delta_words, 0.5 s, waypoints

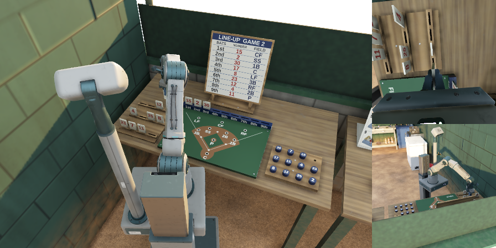R -172 1026 1275, -13 99 6, 40 0 91, 5. Base. Camera 1990, -4 71 70, 100 5 0

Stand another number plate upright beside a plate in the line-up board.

R right 189 down 9 near 72 tipaway 0 close 5 B500500500
